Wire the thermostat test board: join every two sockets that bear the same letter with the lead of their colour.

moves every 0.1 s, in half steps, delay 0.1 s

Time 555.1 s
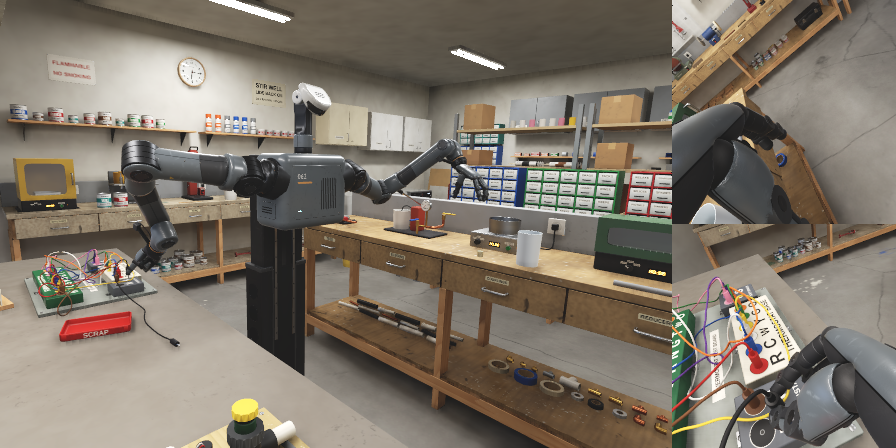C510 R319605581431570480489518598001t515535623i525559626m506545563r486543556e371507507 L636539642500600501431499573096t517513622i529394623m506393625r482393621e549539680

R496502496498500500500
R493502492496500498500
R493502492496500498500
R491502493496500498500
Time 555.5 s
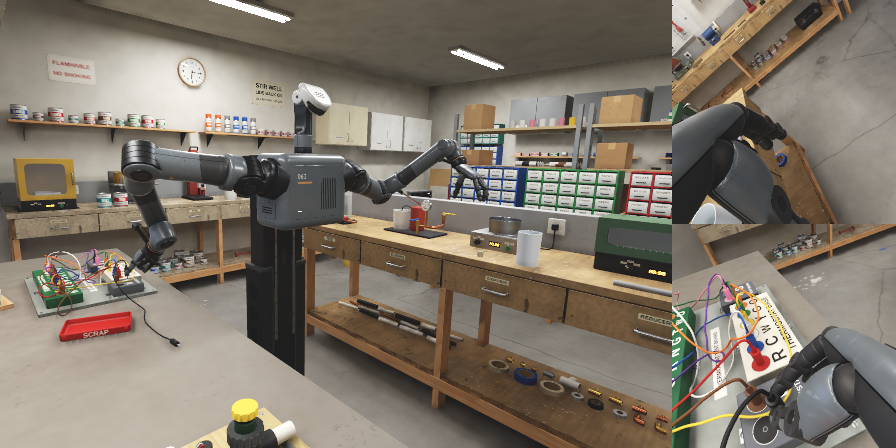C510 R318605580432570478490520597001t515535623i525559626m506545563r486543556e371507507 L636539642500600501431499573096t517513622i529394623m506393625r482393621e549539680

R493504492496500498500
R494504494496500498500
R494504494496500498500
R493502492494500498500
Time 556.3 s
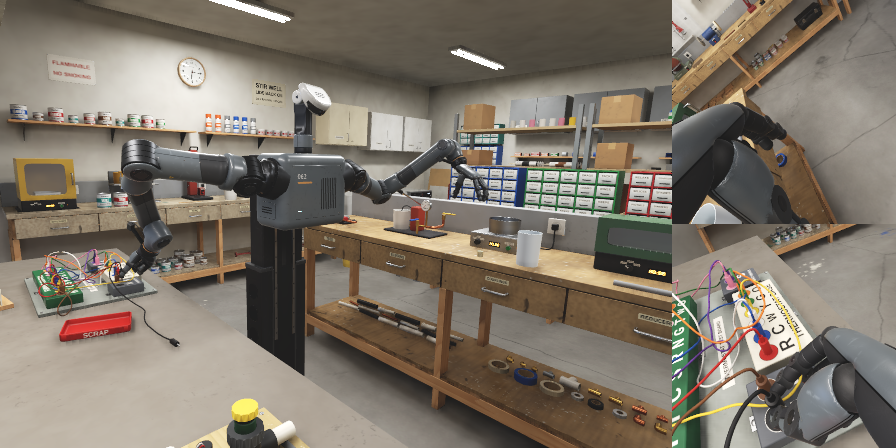C510 R316607577433570474490527596001t515535623i525559626m506545563r486543556e371506507 L636539642500600501431499573096t517513622i529394623m506393625r482393621e549539680

R494502494496500498500
R496504496496500498500
R498508498
R498510498
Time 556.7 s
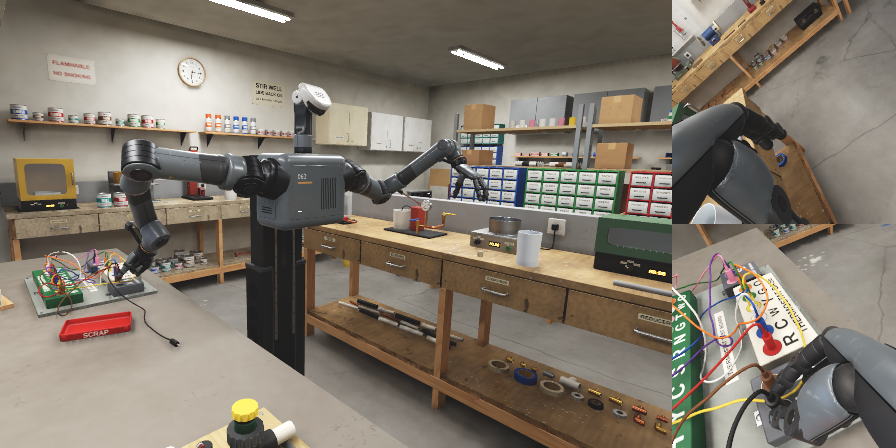C510 R314608576434569472491530595001t515535623i525559626m506545563r486543556e371506507 L636539642500600501431499573096t517513622i529394623m506393625r482393621e549539680

R500508498
R500506500
R500506500
R500506500
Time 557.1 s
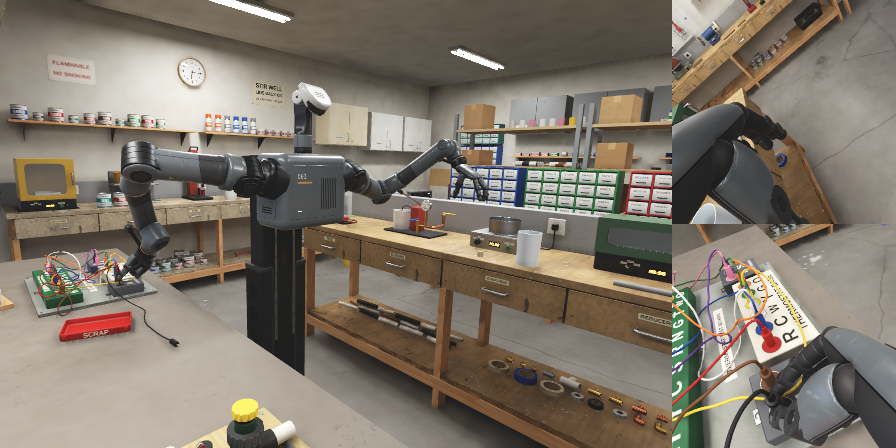C510 R314609576434570472491530595001t515535623i525559626m506545563r486543556e370507508 L636539642500600501431499573096t517513622i529394623m506393625r482393621e549539680

R500506500
R500506500
R500506500
R500508500
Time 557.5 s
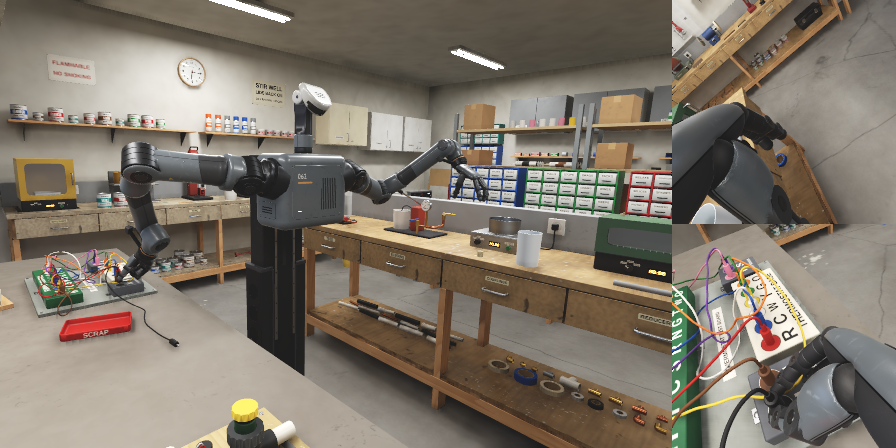C510 R314610576434569472491530595001t516535623i525559626m506545563r486543556e370508508 L636539642500600501431499573096t517513622i529394623m506393625r482393621e549539680

R500500500t502512496i499489496r500500501
Rt502513496i499487496
hold
hold
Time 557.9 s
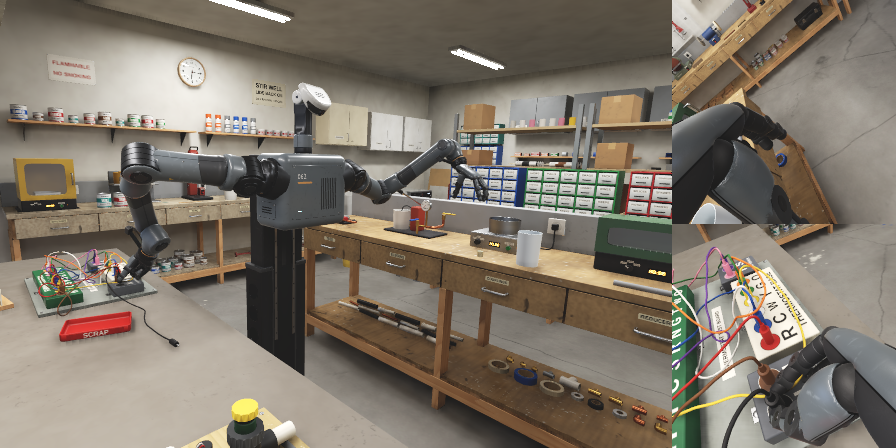C510 R314611576434570472491530595000t515536623i525559626m506545563r486543557e370508508 L636539642500600501431499573096t517513622i529394623m506393625r482393621e549539680

Ri499487495
hold
Rt503511497i499489496
Rt503509498i499491497
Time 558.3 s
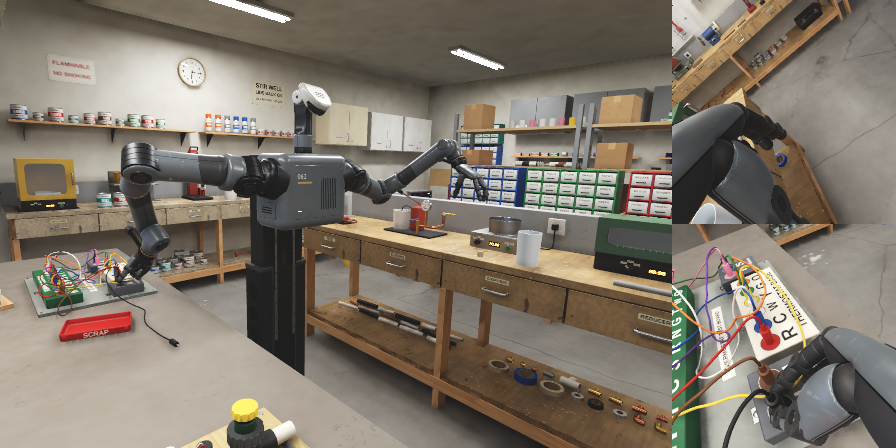C510 R314611576434570472491530595000t514536623i525559626m506545563r486543557e370508508 L636539642500600501431499573096t517513622i529394623m506393625r482393621e549539680

R500500500
R500502500
R500504500
R498506500
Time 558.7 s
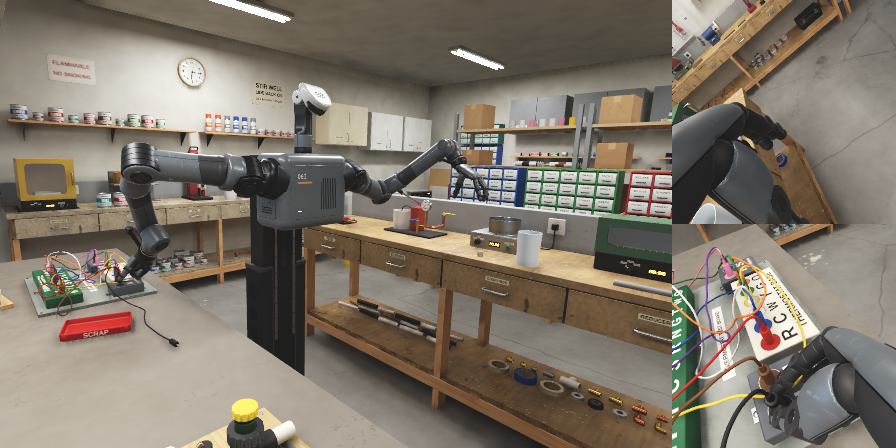C510 R314611576434569472491530595000t515535623i525559626m506545563r486543557e370508508 L636539642500600501431499573096t517513622i529394623m506393625r482393621e549539680

R498508500t503510497
R498508498t503512496i499489496
R498508498t503514495i499487495
R498508498t503516494i499485494
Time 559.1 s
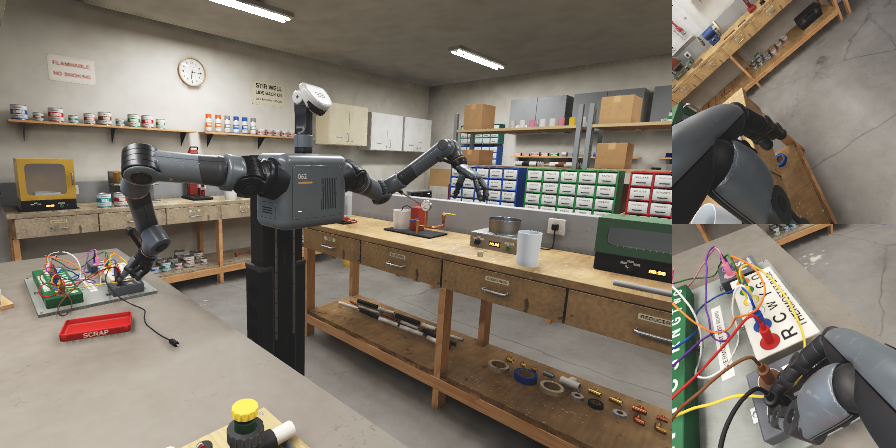C510 R314611576434569472491530595000t515535623i525559626m506545563r486543557e370509509 L636539642500600501431499573096t517513622i529394623m506393625r482393621e549539680

R498510498t503518494i499483494
R498510498t503519493i498482493
hold
R498510496
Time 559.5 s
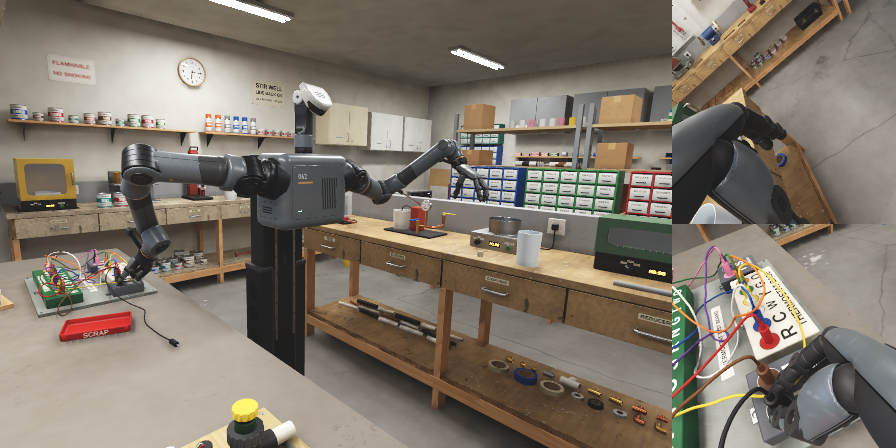C510 R314612576434569472491530595000t515536623i525558626m506545563r486543557e369509509 L636539642500600501431499573096t517513622i529394623m506393625r482393621e549539680

hold
hold
hold
R498502500500500500500
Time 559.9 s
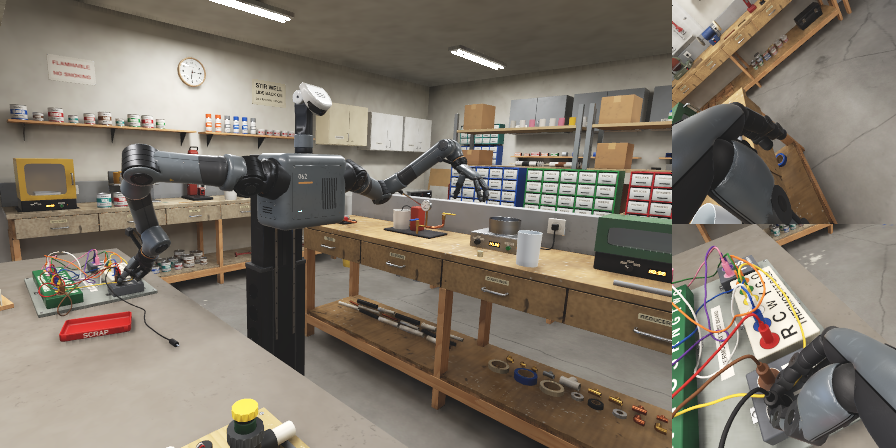C510 R314612576433569472491530595000t515536623i525558625m506545563r486543557e369509509 L636539642500600501431499573096t517513622i529394623m506393625r482393621e549539680

hold
hold
hold
hold
R500500500
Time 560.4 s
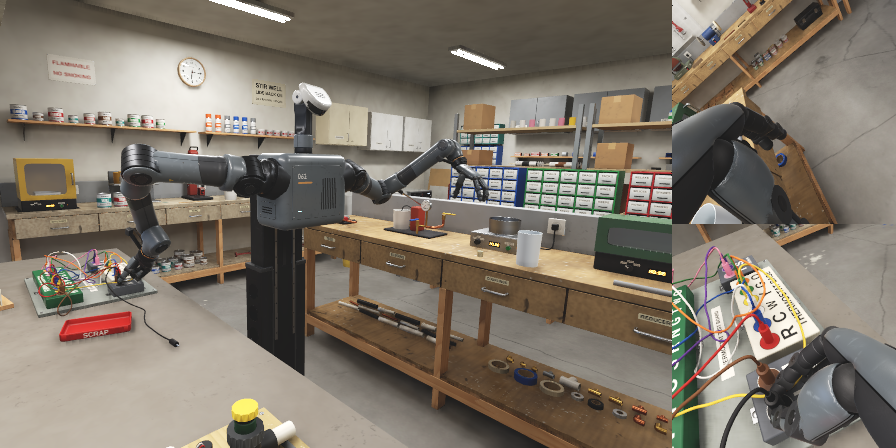C510 R314612576433569472491530595000t514536623i525559626m506545563r486543557e369509509 L636539642500600501431499573096t517513622i529394623m506393625r482393621e549539680

hold
hold
hold
R500500500
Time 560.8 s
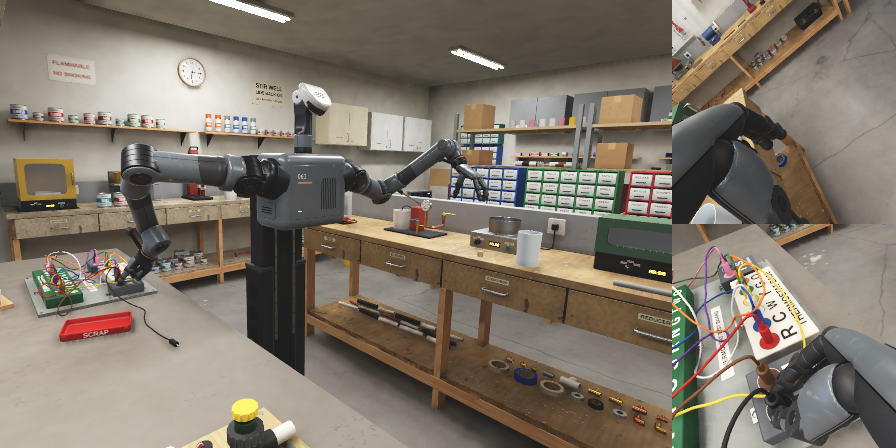C510 R314612576433569472491530595000t514536623i525559626m506545563r486543557e370509509 L636539642500600501431499573096t517513622i529394623m506393625r482393621e549539680

hold
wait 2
Rt505516495i499485494
R498504500t502507498i499493498
R498508498t500499500i500501500
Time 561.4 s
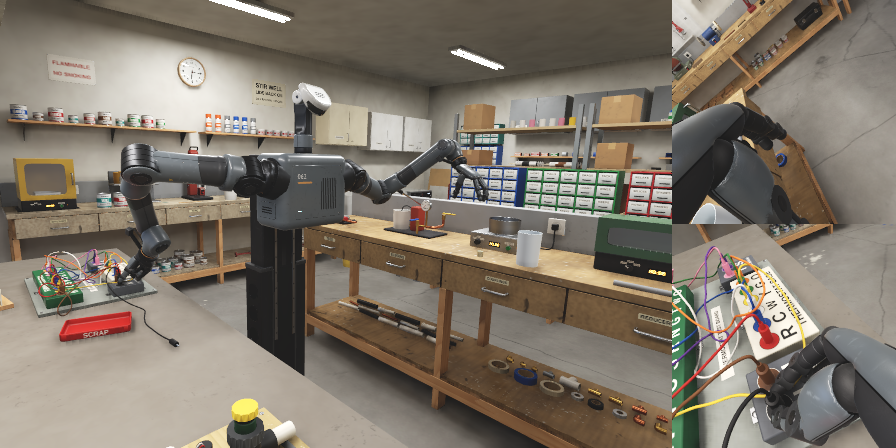C510 R314612576433569472491530595000t514536623i525559626m506545563r486543557e370509509 L636539642500600501431499573096t517513622i529394623m506393625r482393621e549539680

R498508498500500498500
Rt500499500i500502500
R498504498t500498500i500502500
Rt500496500i500504500
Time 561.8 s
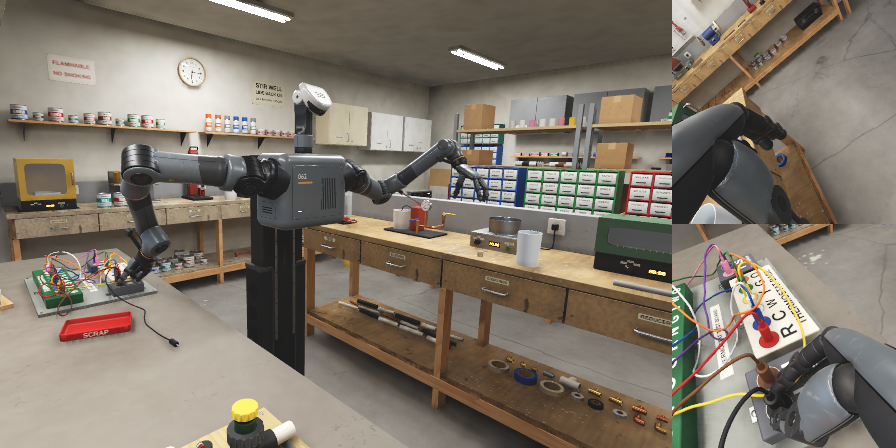C510 R314613576434570472491530595002t513534623i525561626m506545563r486543557e369510509 L636539642500600501431499573096t517513622i529394623m506393625r482393621e549539680

Rt500496500
Rt501498500m500499502r500499502
Rt502499500i500501499m500500506r500499505
Ri500499499m500500506r500499505
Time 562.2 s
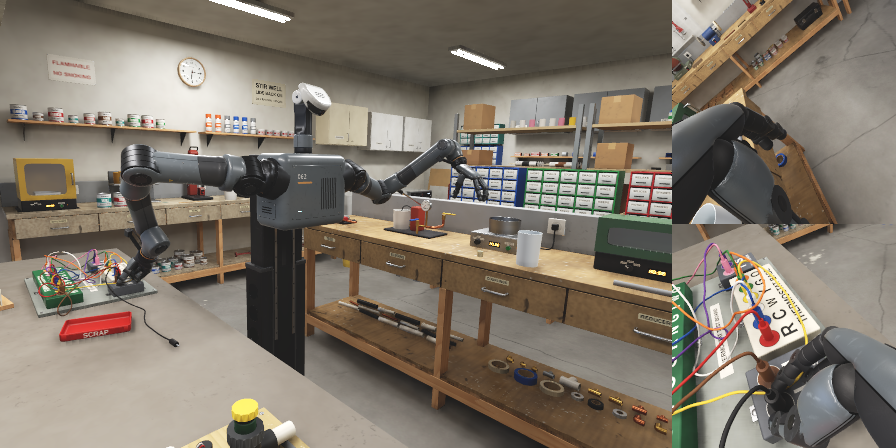C510 R314613576434570472491530595008t514530623i525564626m506545564r486543557e369510509 L636539642500600501431499573096t517513622i529394623m506393625r482393621e549539680

Rt502499500m500500506r500499505
Rm500500505r500499505
R500492500504500502500t501500501m500499505r500499504
R500484500508500503500r500499503
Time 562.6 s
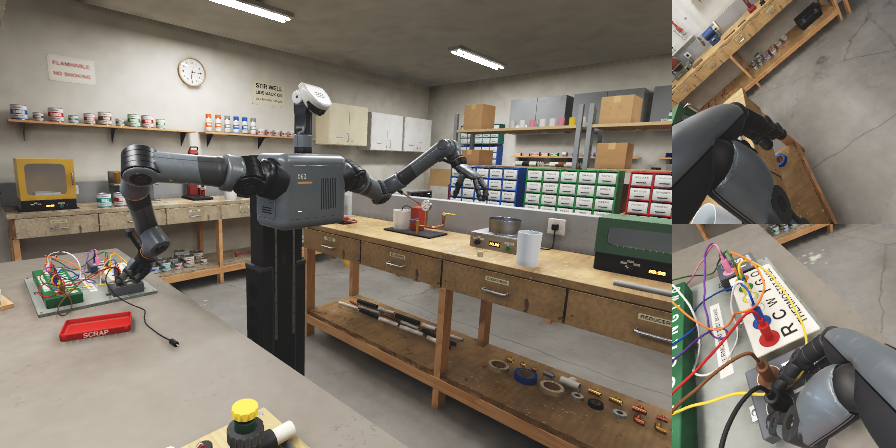C510 R314613576434570472491530595008t516530623i525563625m506544571r487541564e369510509 L636539642500600501431499573096t517513622i529394623m506393625r482393621e549539680

R498480498510500503500
R498480498510500503500
R498480498510500503500
R498480500508500503500
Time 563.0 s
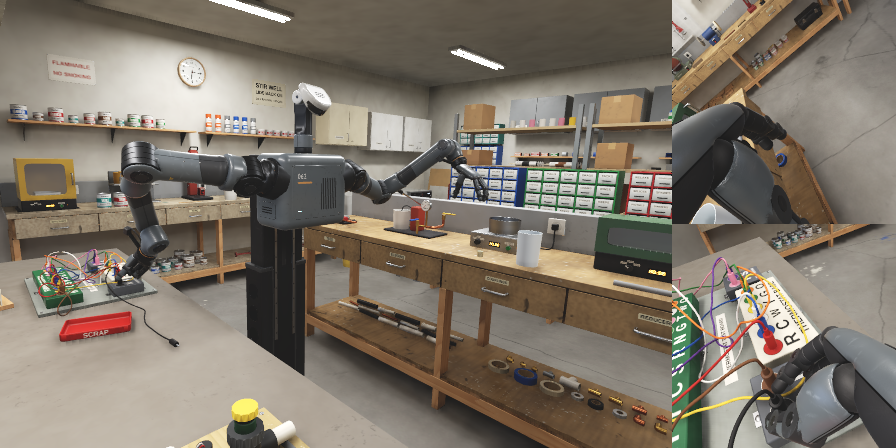C510 R314609576432570476490523597007t516530624i525563625m506543575r487540567e371507507 L636539642500600501431499573096t517513622i529394623m506393625r482393621e549539680

R500486500506500504500
hold
hold
hold
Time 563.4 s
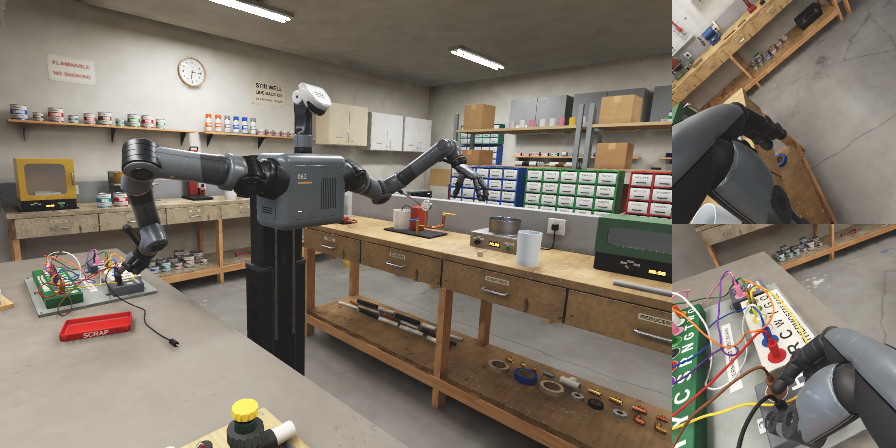C510 R314606576431569480490518598007t516530624i525563625m506543575r487540567e372506505 L636539642500600501431499573096t517513622i529394623m506393625r482393621e549539680

Rt501503500i500499500
R500502502t501506500i500495500
Rt500506500
R500502502t500506500i500495500
Rt500506500i500495500
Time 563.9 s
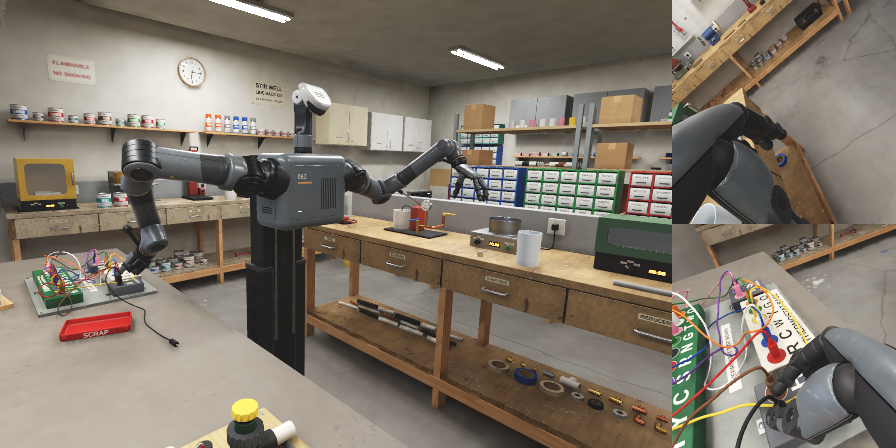C510 R314607576431569480490518598001t517535624i525560625m506543575r487540567e372506506 L636539642500600501431499573096t517513622i529394623m506393625r482393621e549539680

R500502500t500501500i500495500
R500504500i500495500
R498508500t500505499i500497499
R498512500t501512497i500494497m500500498r500500498
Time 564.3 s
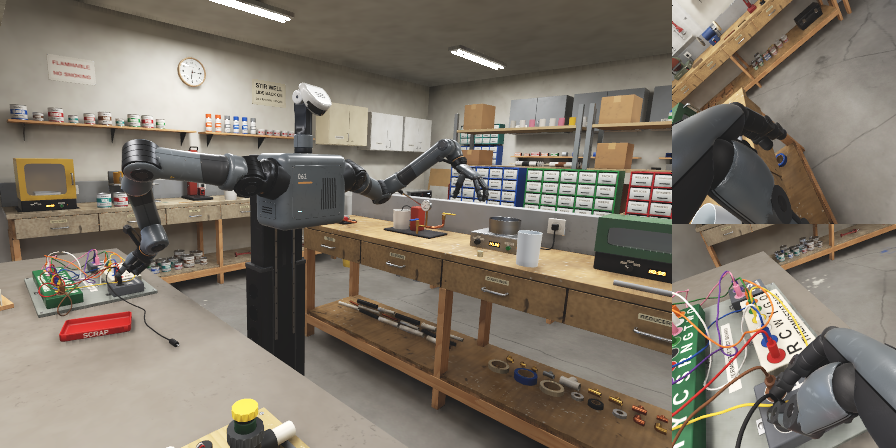C510 R314607576431569480490518598000t517536624i524556625m506543575r487540567e372506506 L636539642500600501431499573096t517513622i529394623m506393625r482393621e549539680

R500514498t501517494i499490495m500500497r500500497
R500518498t501517494i499487494
R500522500m500500497r500500497
R498522502i499487495m500500497r500500497
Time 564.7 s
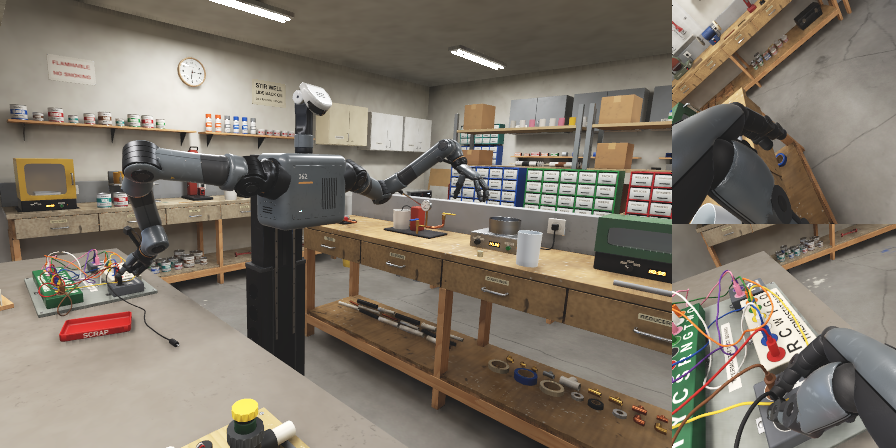C510 R314608576430569480489518598000t518538624i524555625m506543572r487540564e371507506 L636539642500600501431499573096t517513622i529394623m506393625r482393621e549539680

R500524502m500500497
R500528500m500500497r500500497
R498532500
R498536498m500500497r500501497
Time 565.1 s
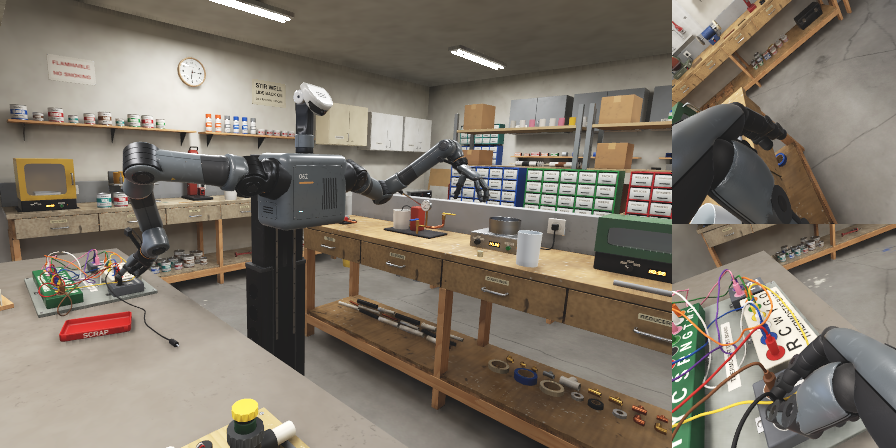C510 R314609576430568479489518598000t519537624i524554624m506544569r487540561e371509507 L637540642499600501431499573096t517513622i529394623m506393625r482393621e549539680

R498540498
R498544498m500500497r500501498
R492506501500500498500
hold
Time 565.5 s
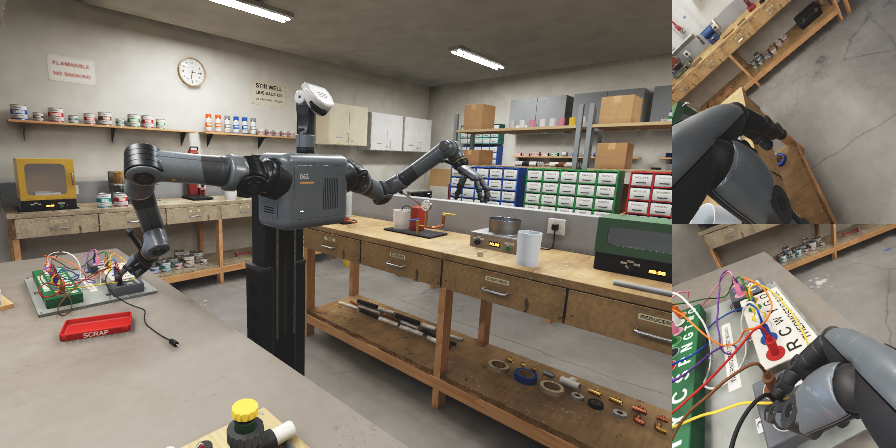C510 R314609576429567479489518598000t520536625i524553624m506544565r487541558e371509507 L637540642499600501431499573096t517513622i529394623m506393625r482393621e549539680

Rm500501499r500501499
hold
hold
hold
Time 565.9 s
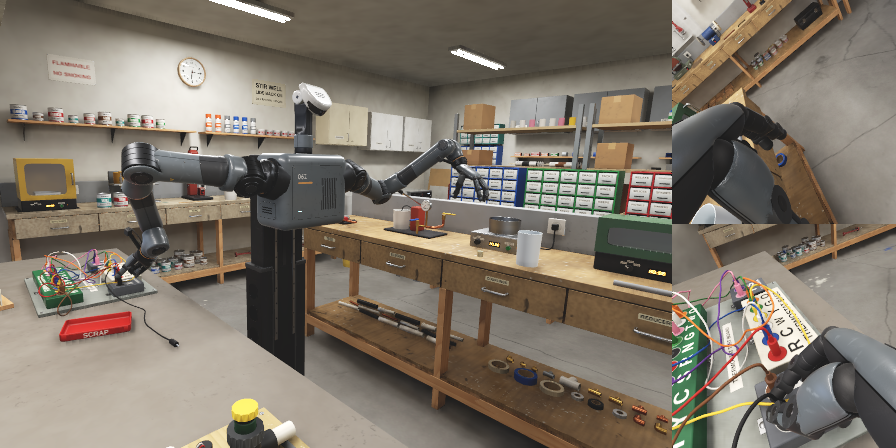C510 R313608576429567479489518598000t518537624i524553624m506544564r487542557e371509507 L636539641500600501431499573096t517513622i529394623m506393625r482393621e549539680

R496502502500500500500
hold
hold
R498504502
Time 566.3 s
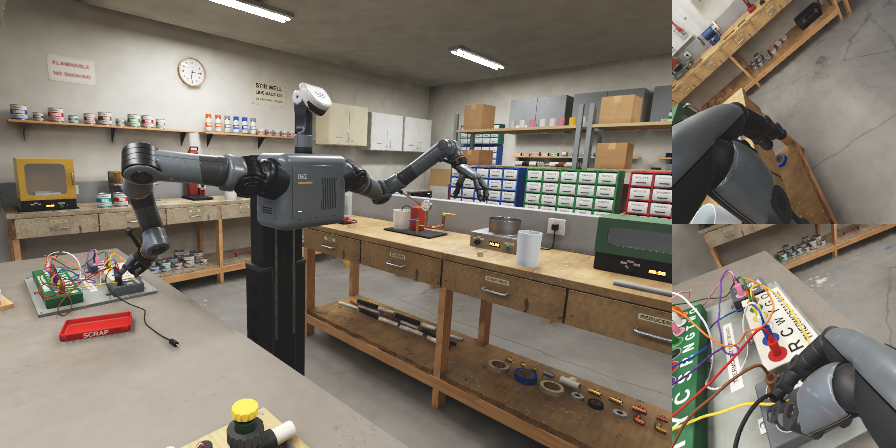C510 R313608576429567479488519598000t517537624i524553624m506545564r486542556e371508507 L636539642500600501431499573096t517513622i529394623m506393625r482393621e549539680

R498500502500500500500
hold
R498502502
hold
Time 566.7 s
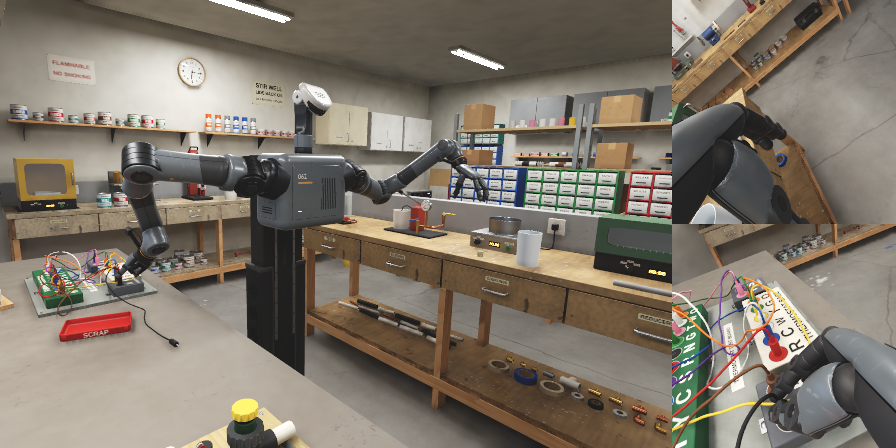C510 R313608576429567478488519597000t516538624i524553624m506545564r486542556e371508507 L636539642500600501431499573096t517513622i529394623m506393625r482393621e549539680

hold
Rt502514495i499491496
Rt502505497i500498498m500499504r500499504
Rt501495499i501507500m500498508r500498508
Rt501491500i501511501m500500507r500499507
Rt500490500i501511501m500500506r500500506
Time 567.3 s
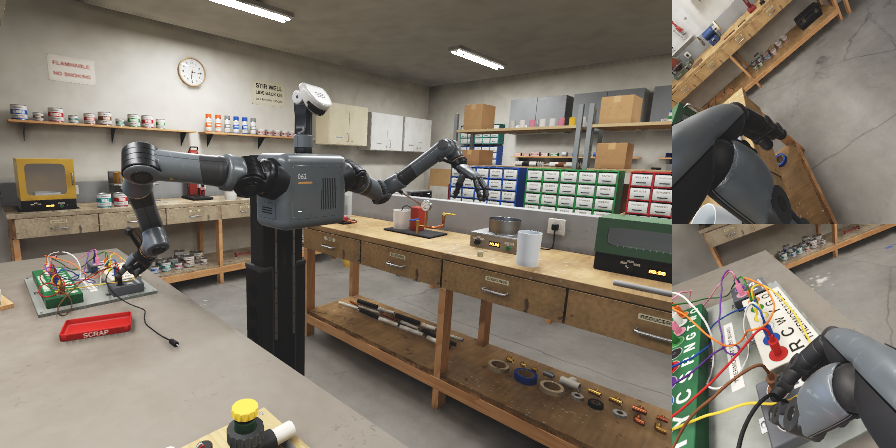C510 R313608576429567478488519597000t516537623i524555624m506543567r487541560e371508507 L636539642500600501431499573096t517513622i529394623m506393625r482393621e549539680

Rt500492501i501506501m500501505r500500504
Rt500497500
R500500498
Rt500501500
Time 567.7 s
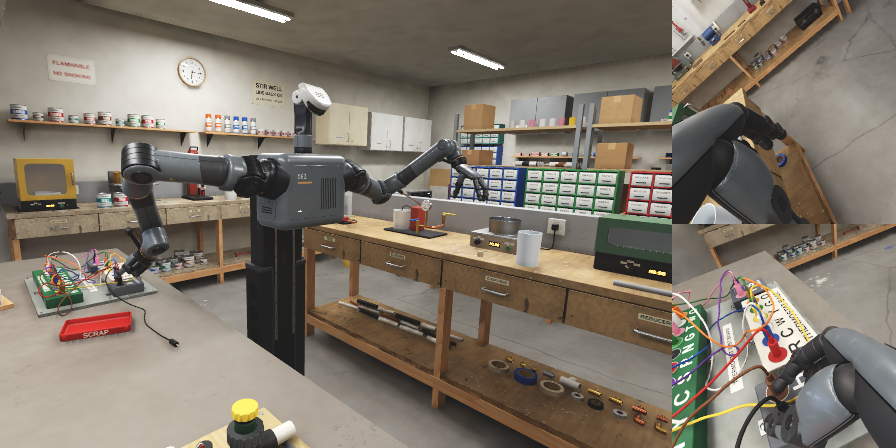C510 R313608576429567479489519598010t517527624i525565625m506544575r487541567e371508507 L636539642500600501431499573096t517513622i529394623m506393625r482393621e549539680

Rt500501500
R506494502
R523480508502500498500
R538454505502502498500
R547424490502508496500
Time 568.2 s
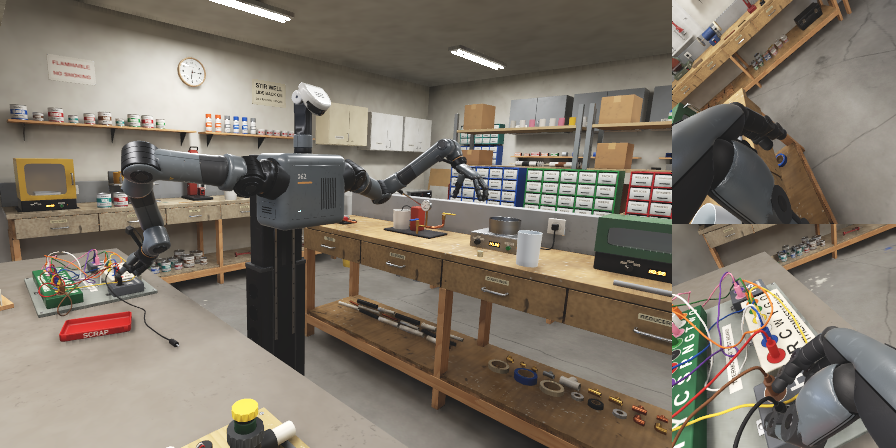C510 R315606577429568479489518598010t517528623i525565625m506544575r487541567e372507506 L636539642500600501431499573096t517513622i529394623m506393625r482393621e549539680

R557424462503514490500 L502502500
R571462427507522481500
R579498404510528473500
R580516394507530465500
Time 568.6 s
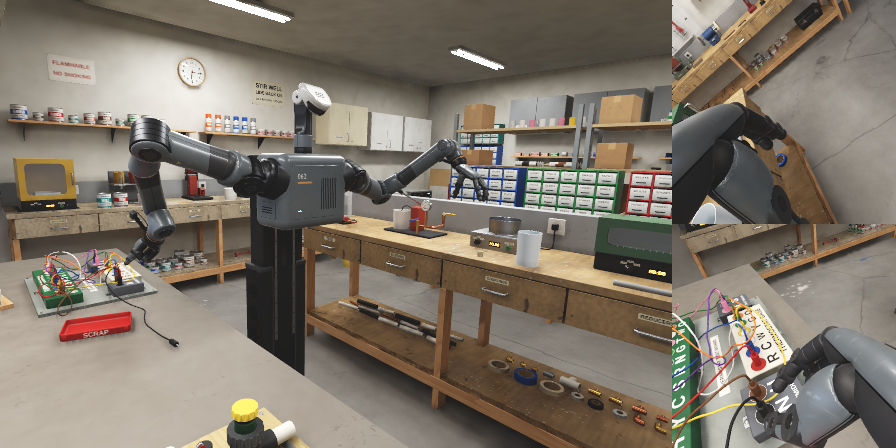C510 R327594570433573488499516599009t517528623i525565625m506544575r487541567e384491497 L636539642500600501431499573096t517513622i529394623m506393625r482393621e549539680

R576518394503532460500
R575516396497538456500
R573516402491542455500
R571516404484542451500
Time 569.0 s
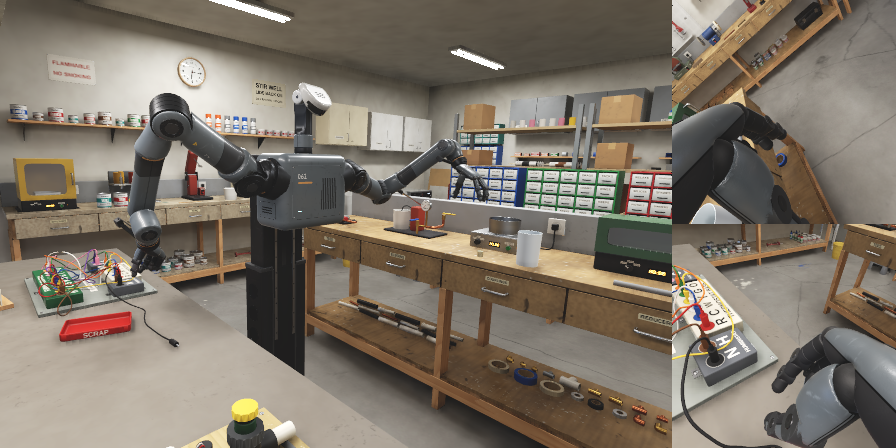C510 R345597548455589504527509596009t517528623i525565625m506544575r487541567e398478495 L636539642500600501431499573096t517513622i529394623m506393625r482393621e549539680

R571516404482538447500
R573518402478532447500
R575520400476524450500
R575520400475516454500
